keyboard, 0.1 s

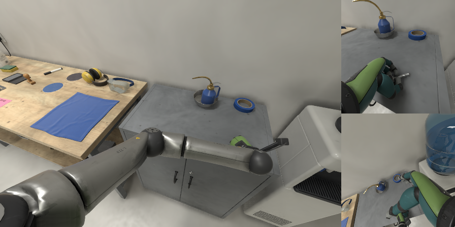R 435 135 316, -69 55 47, 69 30 66, 96, tips 15 -12 123, 21 106 124, 4 106 125, -13 107 122, -28 104 102. L 332 552 342, 49 85 19, 35 1 -94, 0, tips 18 -40 106, 18 -60 108, 7 -44 63, -10 -41 57, -21 -40 52. Camera 556, 0 69 72, 100 0 0

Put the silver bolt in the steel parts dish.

L> r7 thumb -1 3 2 index -1 -2 1 middle 0 -1 -1
